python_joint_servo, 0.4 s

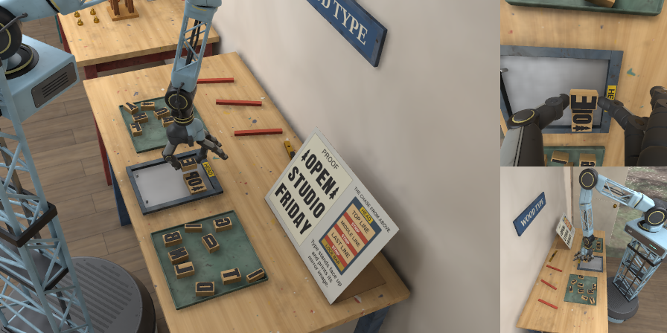R joints 46 66 7 125 25 -15 -30, 403 -280 927, 3 -3 -100, 79 -61 4, 48, tips 0 -37 176, 30 116 164, 0 34 178, -30 116 164. Torso joints 861. Base. Camera -603 -1003 2139, 64 31 -71, 49 -87 5
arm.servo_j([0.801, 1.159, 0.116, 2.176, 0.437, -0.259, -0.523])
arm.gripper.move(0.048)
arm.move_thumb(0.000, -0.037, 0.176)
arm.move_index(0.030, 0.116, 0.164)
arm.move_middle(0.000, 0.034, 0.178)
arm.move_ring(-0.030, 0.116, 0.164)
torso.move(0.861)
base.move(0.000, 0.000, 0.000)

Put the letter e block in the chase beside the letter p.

arm.servo_j([0.833, 1.208, 0.133, 2.141, 0.403, -0.259, -0.529])
arm.gripper.move(0.033)
arm.move_thumb(0.000, -0.034, 0.175)
arm.move_middle(0.000, 0.031, 0.177)
arm.move_ring(-0.030, 0.116, 0.163)
